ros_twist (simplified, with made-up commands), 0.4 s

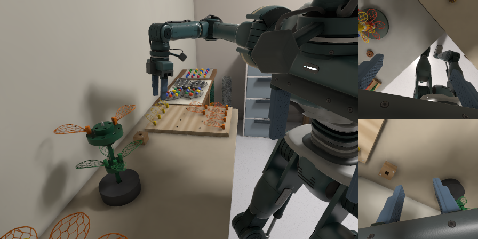R 373 -367 222, 16 7 -99, -27 96 2, 47. L 312 236 345, 0 0 -100, -1 -100 0, 110. Base. Camera 512 404 518, -23 -86 -46, -95 30 -9

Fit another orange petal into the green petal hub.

right_twist: {linear: {x: -0.204, y: -0.158, z: -0.129}, angular: {x: -0.05, y: 0.25, z: -0.98}}
right_gripper: {position: 0.047}
left_twist: {linear: {x: 0.000, y: 0.000, z: 0.000}, angular: {x: 0.00, y: 0.00, z: 0.00}}
left_gripper: {position: 0.110}
cmd_vel: {linear: {x: 0.000, y: 0.000}, angular: {z: 0.000}}
